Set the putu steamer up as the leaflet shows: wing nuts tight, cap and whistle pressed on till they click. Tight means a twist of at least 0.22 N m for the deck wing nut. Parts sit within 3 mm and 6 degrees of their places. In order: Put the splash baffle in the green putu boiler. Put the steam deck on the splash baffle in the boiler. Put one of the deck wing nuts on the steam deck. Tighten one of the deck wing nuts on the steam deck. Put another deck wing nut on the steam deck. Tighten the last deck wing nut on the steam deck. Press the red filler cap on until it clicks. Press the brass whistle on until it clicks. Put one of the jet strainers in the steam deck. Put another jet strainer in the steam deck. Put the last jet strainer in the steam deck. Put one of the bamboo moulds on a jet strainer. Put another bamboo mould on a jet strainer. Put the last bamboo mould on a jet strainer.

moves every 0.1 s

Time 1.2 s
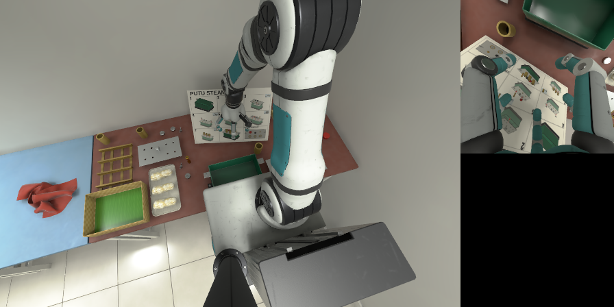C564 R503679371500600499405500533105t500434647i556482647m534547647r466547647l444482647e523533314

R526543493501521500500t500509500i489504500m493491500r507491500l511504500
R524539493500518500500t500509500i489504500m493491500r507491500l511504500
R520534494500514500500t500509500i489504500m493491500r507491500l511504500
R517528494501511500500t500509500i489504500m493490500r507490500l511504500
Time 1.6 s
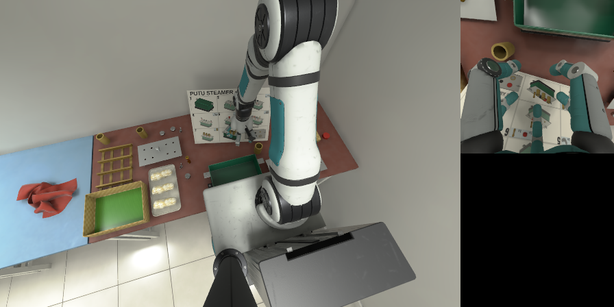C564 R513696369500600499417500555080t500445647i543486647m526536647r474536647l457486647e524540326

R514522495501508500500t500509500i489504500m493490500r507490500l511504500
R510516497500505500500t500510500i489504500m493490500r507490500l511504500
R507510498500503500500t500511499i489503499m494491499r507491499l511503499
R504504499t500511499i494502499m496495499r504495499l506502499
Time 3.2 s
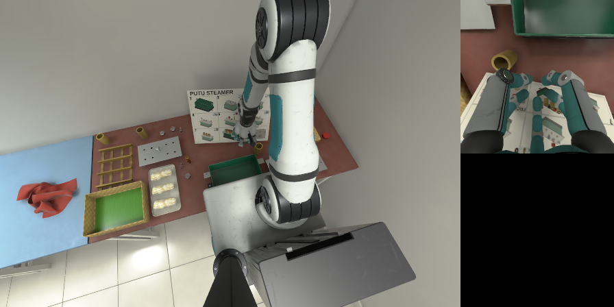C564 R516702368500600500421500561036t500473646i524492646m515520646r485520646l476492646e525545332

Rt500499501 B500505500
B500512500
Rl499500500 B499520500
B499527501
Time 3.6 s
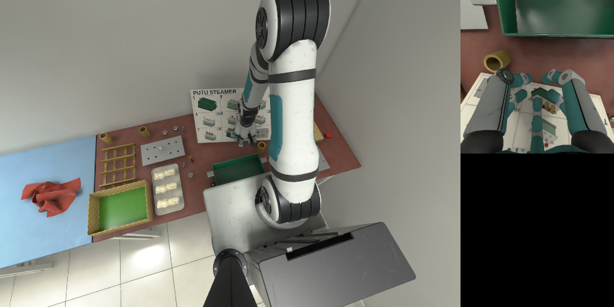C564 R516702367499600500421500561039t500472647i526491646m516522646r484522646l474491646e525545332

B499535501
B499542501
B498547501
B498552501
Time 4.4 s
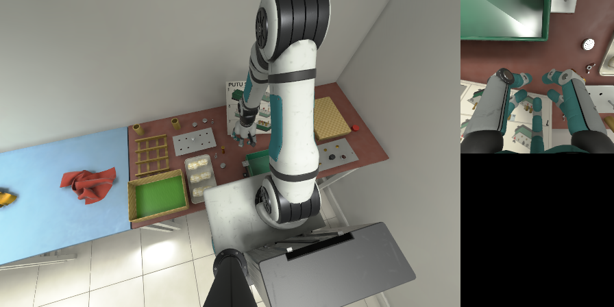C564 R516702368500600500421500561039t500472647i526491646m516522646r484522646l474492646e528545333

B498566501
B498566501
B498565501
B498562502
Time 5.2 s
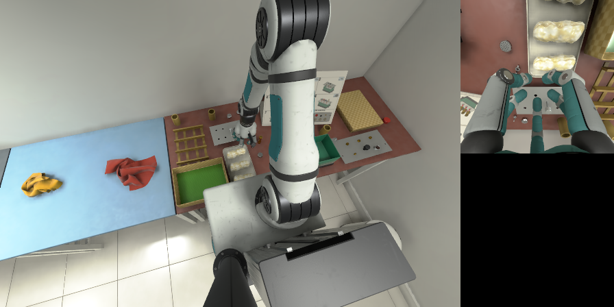C564 R517702368500600500421500561039t500472647i526491646m516522646r484522646l474492646e528544333

B498539501
B499532500
B499525500
B500517501
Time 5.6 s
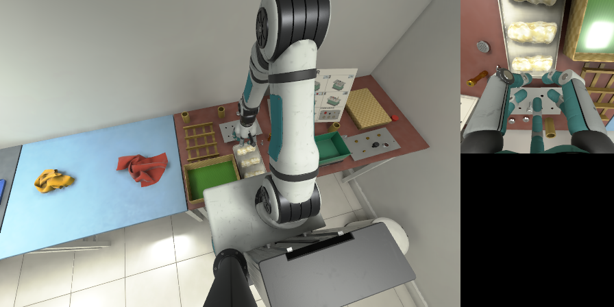C564 R517702368500600500421500561039t500472647i526491646m516522646r484522646l474492646e526544332

B500509501
hold
hold
hold
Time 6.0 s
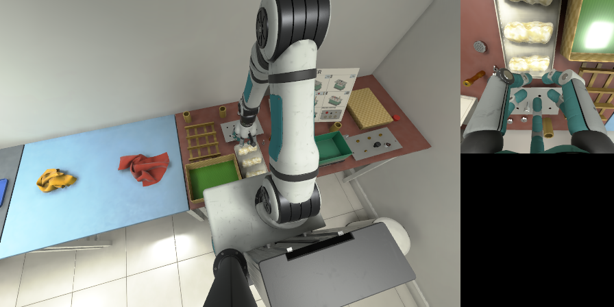C564 R517702368500600500421500561039t500472647i526491646m516522646r484522646l474492646e525545332

hold
hold
R501498506
R502496515
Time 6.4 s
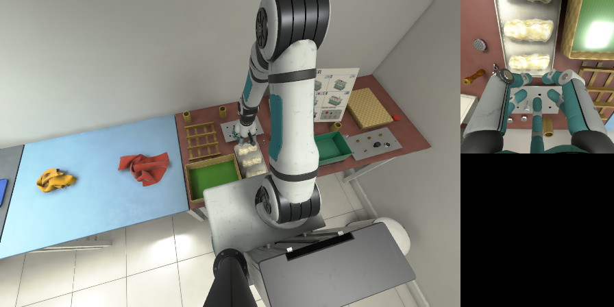C564 R517702370500600500421500561039t500472647i526491646m516522646r484522646l474492646e525545332

R502493525
R501491534500501500500
R502491542
R502492545
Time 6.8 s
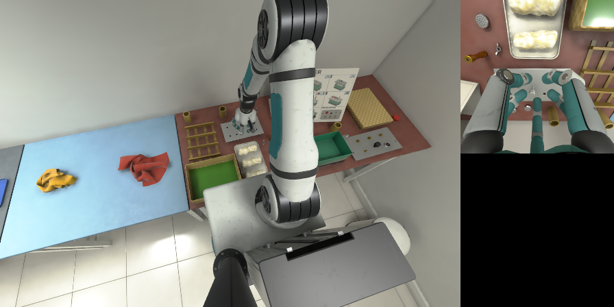C564 R517699386500600499421500562039t500472647i526491646m516522646r484522646l474492646e526547335

R502497541
R501505534501501500500
R501513521
R501517509
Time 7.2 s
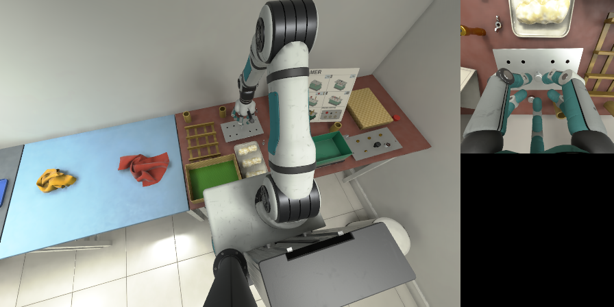C564 R517702398500600500422500562039t500472647i526491646m516522646r484522646l474492646e526554341

R501514502
R501508500
R501503499
hold
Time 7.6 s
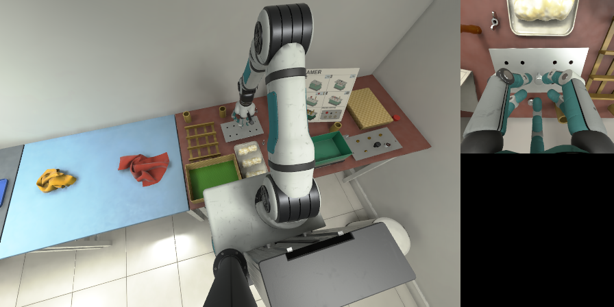C564 R517706398500600500422500562039t500472647i526491646m516522646r484522646l474492646e526557344

hold
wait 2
R499507500t500503500i497501500m498498500r502498500l503501500
R497514500500499499500t500505500i496502500m497496500r502496500l504501500
R497518500t500505500i495502500r503496500l504501500
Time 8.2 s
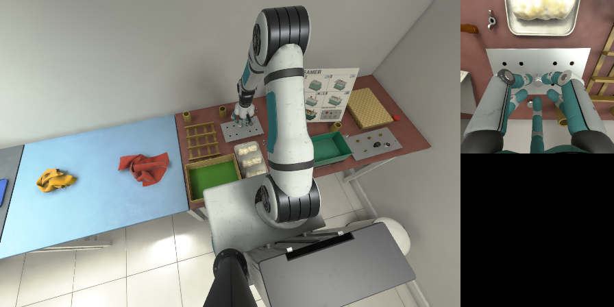C564 R516709399500600500421500562035t500474647i524492647m515521647r485521646l475492646e525559346

R499518500500500500500t500505500i495502500m497496500r503496500l505501500
R501514498t500505500i495502500m497496500r503496500l504501500
R501508499t500505500i495502500m497496500r503496500l505502500
R501503499t500505500i495502500m497496500r503496500l505502500
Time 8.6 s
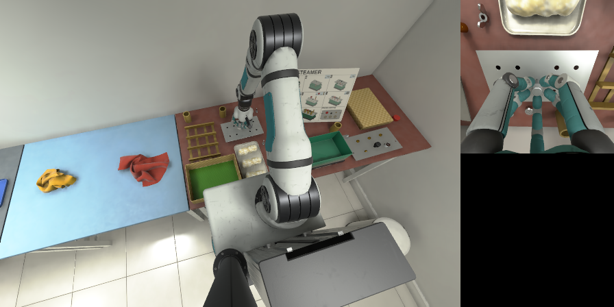C564 R516715398500600500421501562023t500481647i519494647m512516647r488516647l480493647e524564349

R501501500t500505500i495501500m497496500r503496500l505502500
Rt500505500i495501500m497496500r503496500l505502500
R501499499t500500499m497496500r500499500l505502500
Rt500505497i492502496m496494496r504494496l507502496
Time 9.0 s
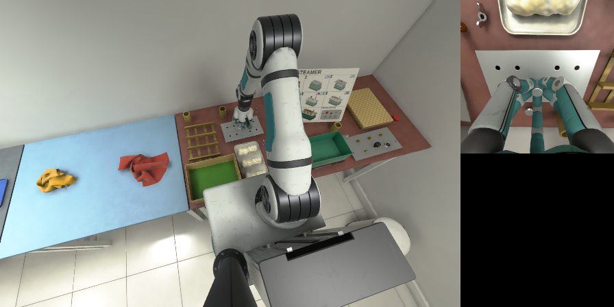C564 R516715399500600500421500562017t500484647i515495648m510513648r490514648l484495648e524564349

Rt500514491i480506487m488484487r512483487l519506487
Rt500522486i471510477m482475477r518475478l529509477
Rt500523485i469510474m481474475r520473475l531510475
Rr519474476
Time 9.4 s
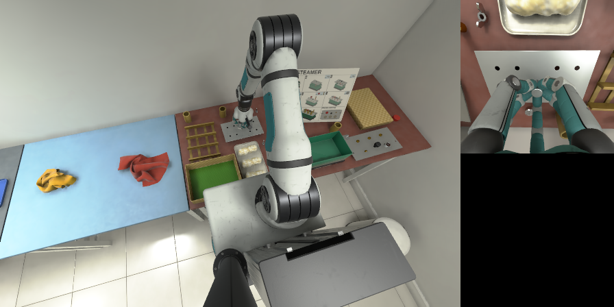C564 R516716398500600500421500562013t500486646i513496646m509512646r491512646l486495646e524564349

R500499500i470510476
hold
hold
R501496499
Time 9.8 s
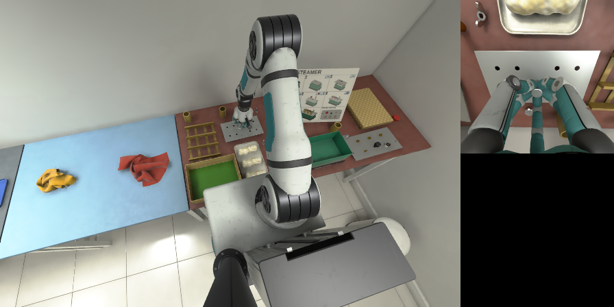C564 R516716399500600500421500562013t500486646i513496646m509512646r491512646l486495646e524564349

R501490499
R501481499
R501469499
R501460499i471509477m481476477r518472475l530512475
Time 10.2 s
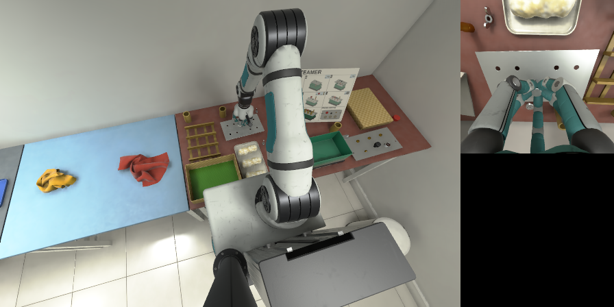C564 R516708398500600500421500562012t500486645i512497645m509510645r493514646l486493646e525559345

R503457499
R506459497i474507480m481478479r513469476l530516475
R512463495t500519487i477507482m483479480r510467475l529520474
R519467493t500517488i476508480m484480481r509467476l530523472
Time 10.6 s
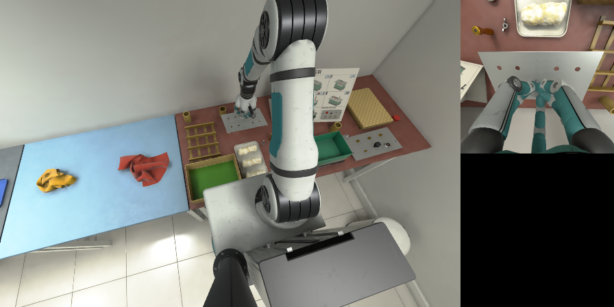C564 R518691398500600500421500562009t500489644i507498643m506508644r497516645l486490646e528547336

R528471490r508466475l529523473
R537474486m485480482l528524474
R547479483t500517489r507465475l528525473
R553485480
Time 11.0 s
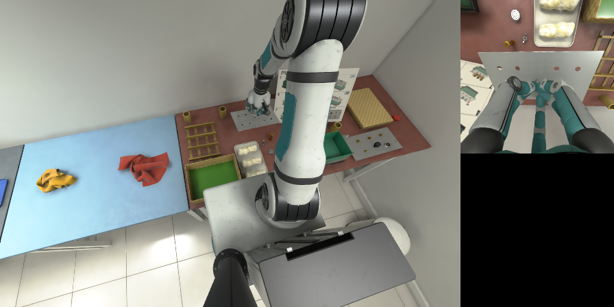C564 R534680392500600500421500562009t500489644i507498643m506509644r497516646l486490646e535539326

R557491479m486480483r506464475l528526473
R558494479500501499500r505463474l527527472
R559497479
R559498478t501516489m487480483r504462474l527528472
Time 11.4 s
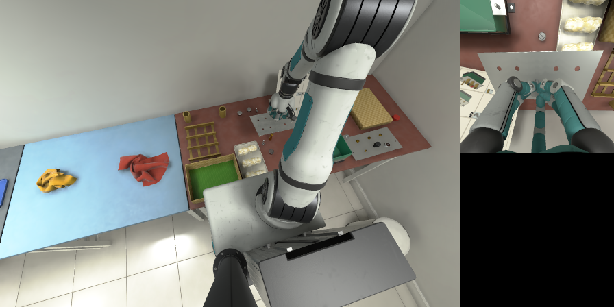C564 R555677385500600500422500562009t500489644i507498643m506509644r497516646l486490646e545536320

R559499478
R559499478t501516489m488480484r503461473l527529471
R559500478499501499500
R559500479t501516489l527531471
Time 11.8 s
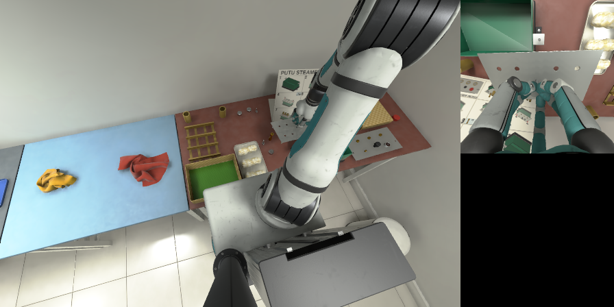C564 R583677375500600500422500563009t500489644i507498643m506509644r497516646l485491647e556536316

R558500479
R555500479t501515490l527532470
R549501482
R543503485
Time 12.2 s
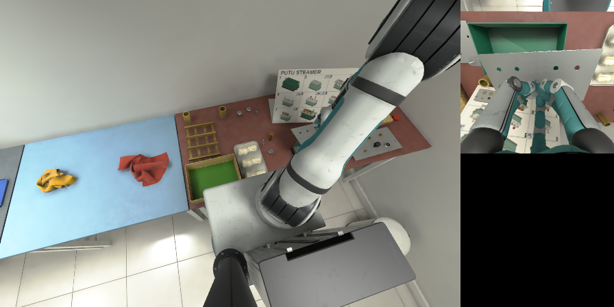C564 R607678366500600500422500563009t500489644i507498643m506509644r497516646l485491647e566538314

R534504488
R526504490
R516504493
R508504496
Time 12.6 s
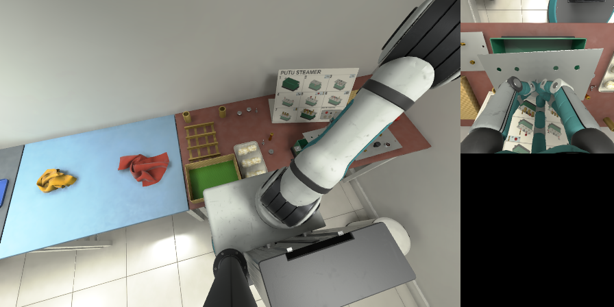C564 R619680362500600500422500563009t500489644i507498643m506509644r497516646l485491647e572541314

R503502498t501515490m489481484l527532469
hold
Rt501515490m489481485
Rt501515490
Rt501515490
Rt501514490
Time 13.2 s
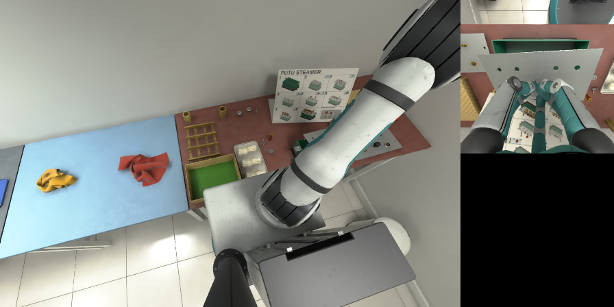C564 R620681362501600499422501563009t500489644i507498643m506509644r497516646l485491647e573541314

Rt501514491
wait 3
R498499499
hold
hold
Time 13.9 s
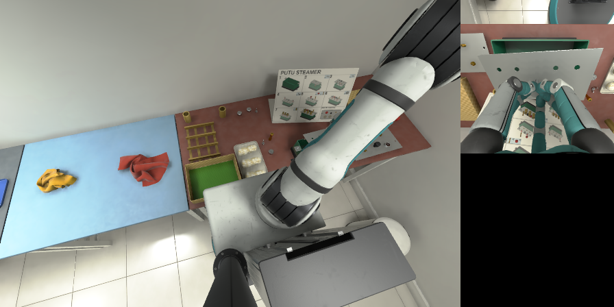C564 R619681362501600499422501563009t500489644i507498643m506509644r497516646l485491647e573541314

Rt501514491m489482486r503460472
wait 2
R497504493505503498500
R495511488509506497500
R495520487508505497500t501514491
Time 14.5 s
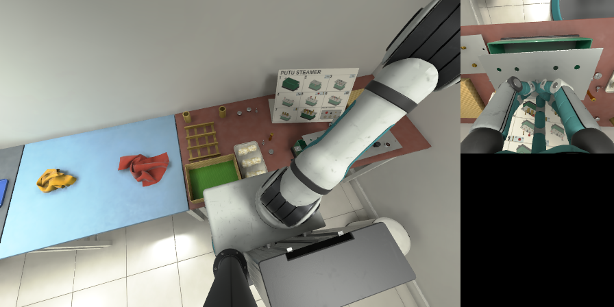C564 R618685359504600507426498567009t500489644i507498643m506509644r497516646l485491647e573540312

R497528491505503498500t501514491
R498533495503502499500t501514492m490482487
R499532498t501514492
R499528499t501514492
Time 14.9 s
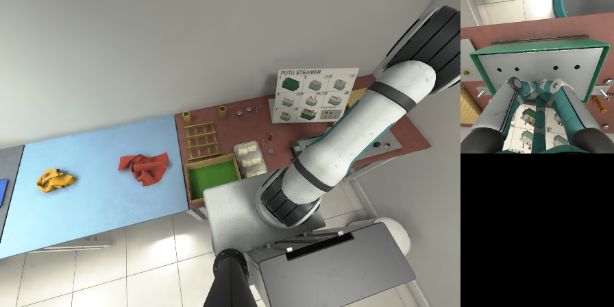C564 R618699358505599511427496569009t500489645i507498643m507509644r497516646l485491647e578546316

R500524499t502513492m484478479r502461473
R500519499t502513491
R499514499t501513492m487477480
R499508499t500518486m490478482r502461474l527531470
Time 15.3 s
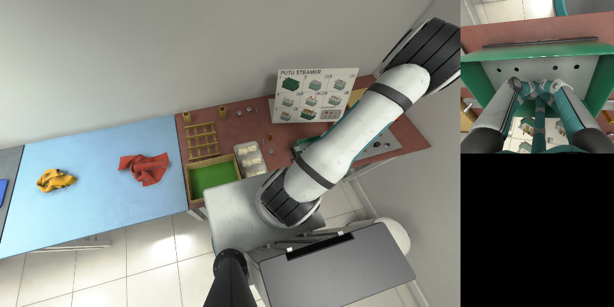C564 R618707358505599511427496569009t500489645i507498643m506508644r496516646l485491647e583552321

R499505499m490478483
Rt502516488m484478479l526531471
Rt502516489i477507481
Rt500518488r503462476l527530472
Rm490477482r502461474l527531471
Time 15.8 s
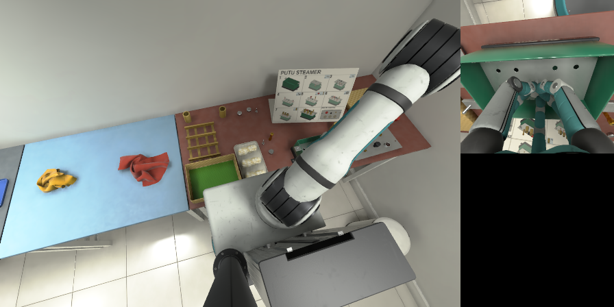C564 R618707358505599511427496569008t500490644i507498643m506508644r496516646l484491646e584553321

Rt500514491i482506486m491483487r503468481l525523478
Rt500505497i494502496m497494496r503490495l509507495
R500500500t500499500i500499500m499500500r499500500l499500500
Ri501500500m500501500r499500500
R499500500r499500500
R499499500t500500499i500500499m500500499r499499499l499501499
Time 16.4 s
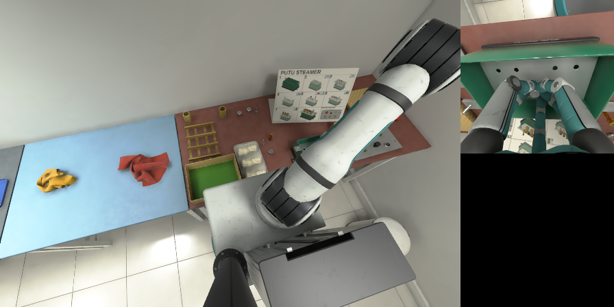C564 R618707358505599511427496569014t500487645i509497644m508511645r496519647l483490647e583553321

Rt500498499i502499499m501501499r498501499l497500499
Rt500493500i509497501m504506500r493503499l493500500
Rt500490501i513496502m506509501r491505500l490501500
Rt500490502i512496503m506508502r490503501l493501501
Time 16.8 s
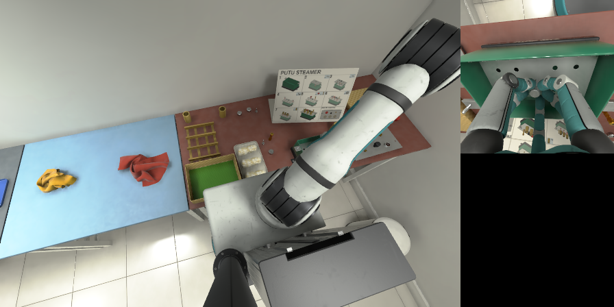C564 R618707358505599511427496569024t500481645i516495644m511515645r490521645l477490646e583553321

Ri508497502r494501501l498502500
Rt500496501i505498502m503503501
Rt500495501i506498501m504505501r497502500l498500500
Rt500494500i506498500m504505500r497503500l496499500
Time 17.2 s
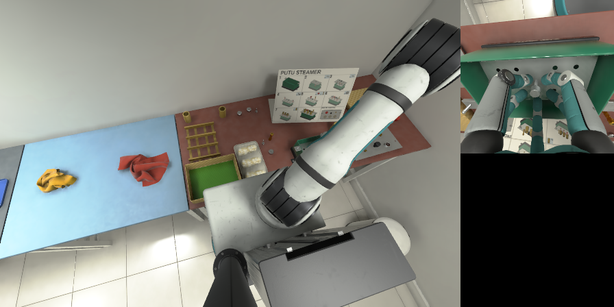C564 R618707358505599511427496569037t500473647i525492646m515521646r484522646l474492646e583553321

Ri505499500m503504500
Rt500498500
hold
hold
hold
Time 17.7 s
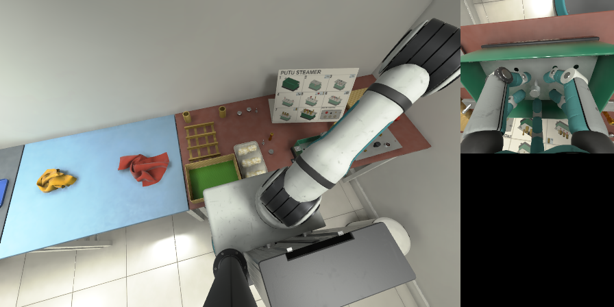C564 R618707358505599511427496569046t500469647i529491646m518525646r482525646l471490647e583553321

R500491499
R500481499
R501472500
R503467502499499500500
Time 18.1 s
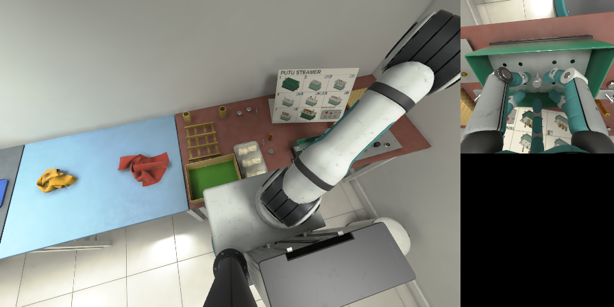C564 R618699358505599511427496569046t500469647i529491646m518525646r482525646l471490647e580548318

R514469507498499501500
R526475514498499501500
R540484522497498501500
R549491527496497502500
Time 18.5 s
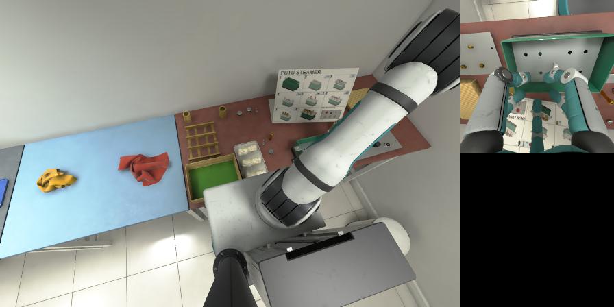C564 R632689366504600507426498567046t500469647i529491646m518525646r482525646l470490647e580547317

R553496529496496502500
R553500529497496501500
R547505526497497501500
R539509522497498501500
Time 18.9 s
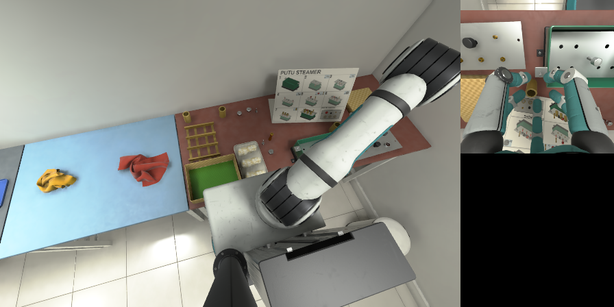C564 R653691377500600501422499563046t500469647i529491646m518525646r482525646l470490647e591562323

R529513516
R519515510500499499500
R509513505500499499500
R503509502
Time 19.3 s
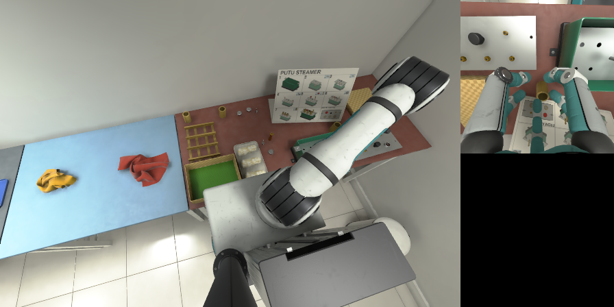C564 R660697381500600500421500562046t500469647i529491646m518525646r482525646l470490647e597574327

R501504500
hold
hold
R499499499500500500500
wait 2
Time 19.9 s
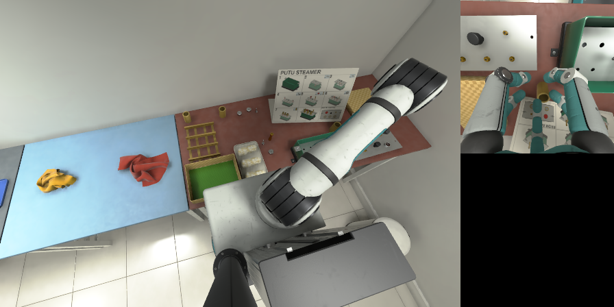C564 R661698381500600500421500562046t500469647i529491646m518525646r482525646l470490647e597576328

B497495500
R499498499 B492486500
B487476500
B483468499
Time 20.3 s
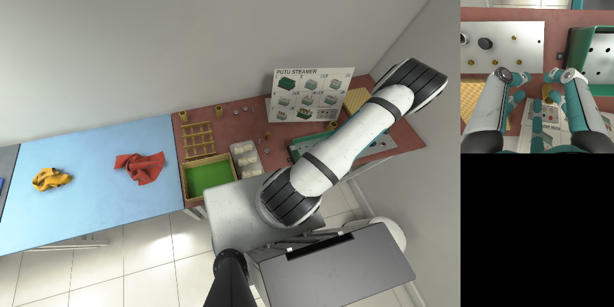C564 R661697381500600500421500562046t500469647i529491646m518525646r482525646l470490647e596576328

B480462499
B479459500
B478459500
B479462500
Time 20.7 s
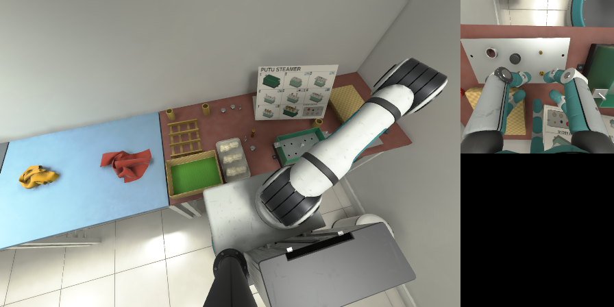C564 R660698381500600500421500562046t500469647i529491646m518525646r482525646l470490647e594576328

B482467499
B486474499
B491482500
hold
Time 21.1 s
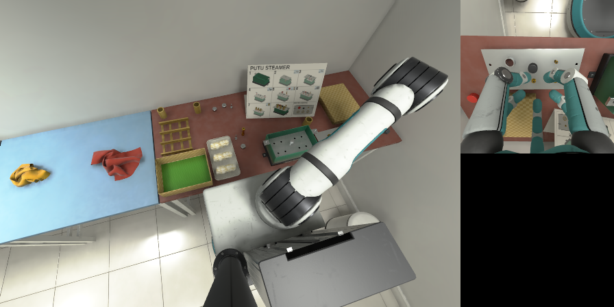C564 R660698382500600500421500562046t500469647i529491646m518525646r482525646l470490647e595575328

hold
hold
hold
hold
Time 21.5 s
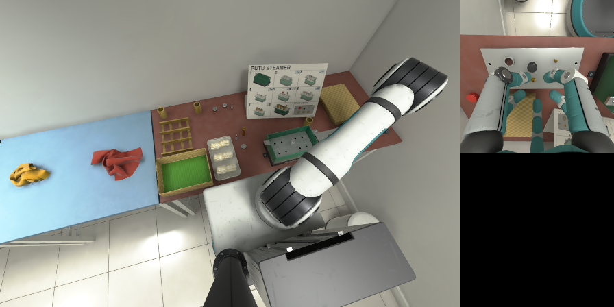C564 R661697381500600500421500562046t500469647i529491646m518525646r482525646l470490647e597575328

hold
hold
hold
R499505499
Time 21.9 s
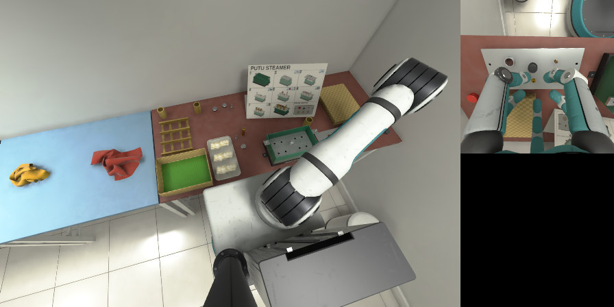C564 R661698382500600500421500562046t500469647i529491646m518525646r482525646l470490647e597576328

R500513499
R501520499
R501524499
R500523499
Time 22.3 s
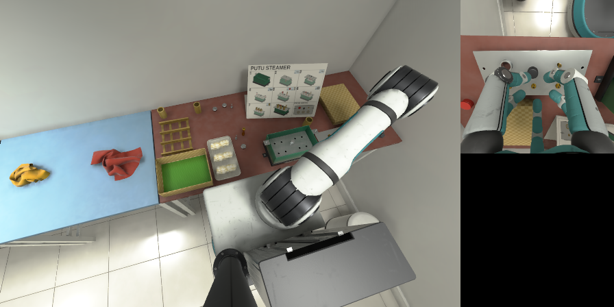C564 R661707381500600500421500562046t500469647i529491646m518525646r482525646l470490647e599581329

R500518499
R500512498
R500507498
hold
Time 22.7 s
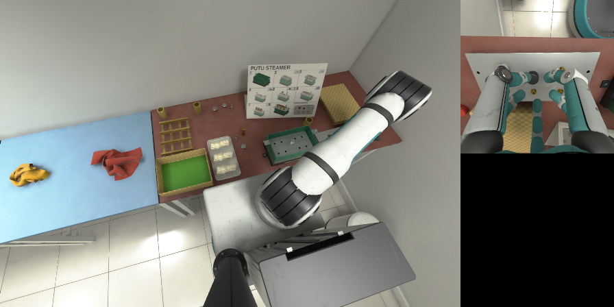C564 R661712381500600500421500562046t500469647i529491646m518525646r482525646l470490647e600586330

hold
hold
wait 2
R504505500t500504500i497500500m498498500r502497500l503501500
R508511501501499500500t500505500i496501500m497497500r503496500l505502500
